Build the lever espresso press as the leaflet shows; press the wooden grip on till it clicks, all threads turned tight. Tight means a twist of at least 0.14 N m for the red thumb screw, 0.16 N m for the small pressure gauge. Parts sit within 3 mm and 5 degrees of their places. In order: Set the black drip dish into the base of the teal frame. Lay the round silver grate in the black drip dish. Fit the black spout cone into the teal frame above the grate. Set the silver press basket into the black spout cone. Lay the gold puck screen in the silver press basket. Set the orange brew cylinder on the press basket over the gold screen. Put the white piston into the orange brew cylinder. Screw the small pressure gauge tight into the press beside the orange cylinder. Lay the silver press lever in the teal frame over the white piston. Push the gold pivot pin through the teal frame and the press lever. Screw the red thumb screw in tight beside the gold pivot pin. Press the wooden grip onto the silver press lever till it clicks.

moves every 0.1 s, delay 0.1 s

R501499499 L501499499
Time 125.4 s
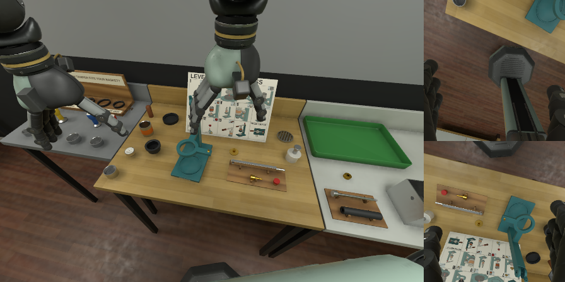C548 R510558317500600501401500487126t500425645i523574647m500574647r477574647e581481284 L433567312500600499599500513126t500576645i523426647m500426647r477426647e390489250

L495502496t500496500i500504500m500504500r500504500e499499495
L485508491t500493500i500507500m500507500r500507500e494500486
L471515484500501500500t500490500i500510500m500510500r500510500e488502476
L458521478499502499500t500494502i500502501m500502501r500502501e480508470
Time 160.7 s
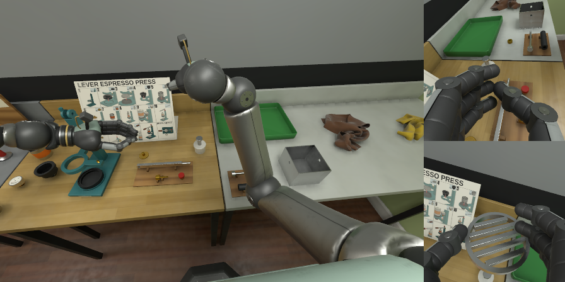C548 R484563371474541588590477537057t500458644i523533646m500533646r477549647e539611300 L436601342584540536528525407000t500507645i523497646m500493648r477498646e362577240

B500527499
B500534499
B500541500
B500546499
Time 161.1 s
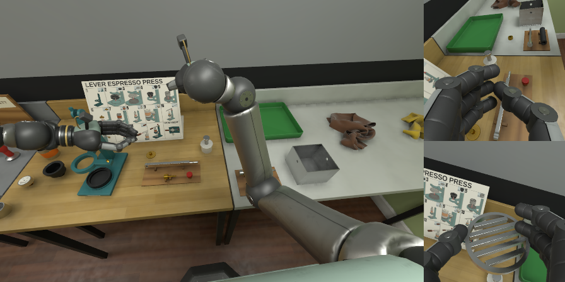C548 R483563371474541588590478537057t500458644i523533646m500533646r477549647e538611300 L436601342584540536528525407000t500507645i523497646m500493648r477498646e361577240

B500552499
B499557498
B499560499
B500562499
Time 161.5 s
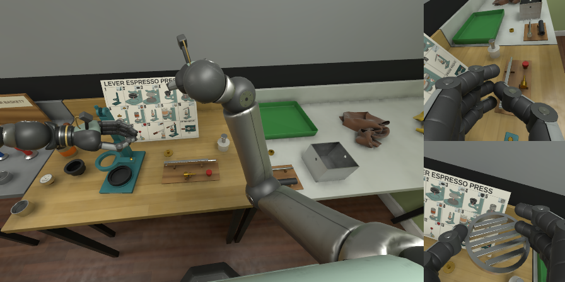C548 R483563371474541588590478537057t500458644i523533646m500533646r477549647e538611300 L436601342584540536528525407000t500507645i523497646m500493648r477498646e361577240

B500563499
B500565498
B500564498
B500563499
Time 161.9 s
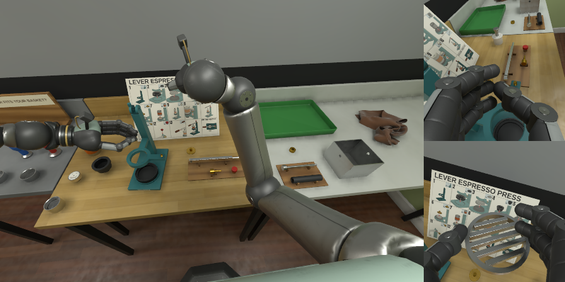C548 R484563371474541588590477537057t500458644i523533646m500533646r477549647e539611300 L436601342584540536528525407000t500507645i523497646m500493648r477498646e362577240

B500562499
B500559499
B499555499
B499550499
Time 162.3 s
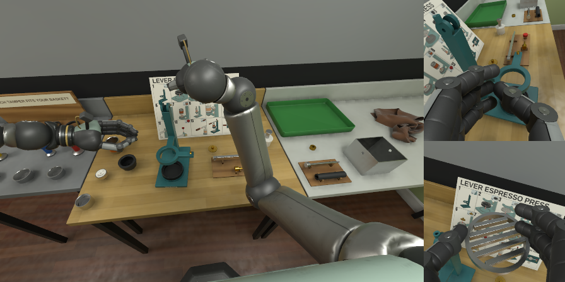C548 R484563371474541588590477537057t500458644i523533646m500533646r477549647e540611300 L437601342584540536528525407000t500507645i523497646m500493648r477498646e363577240

B500545498
B500538499
B500531499
B500524500
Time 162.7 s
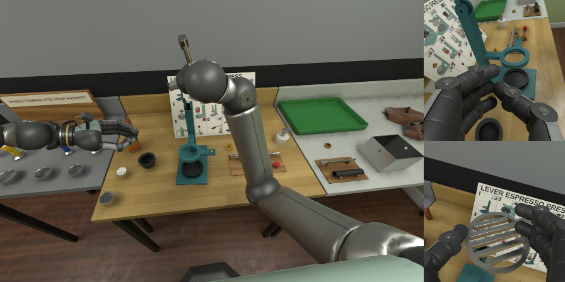C548 R484563371474541588590477537057t500458644i523533646m500533646r477549647e540612300 L437601342584540536528525407000t500507645i523497646m500493648r477498646e363577241

B500516500
B500509500
hold
hold
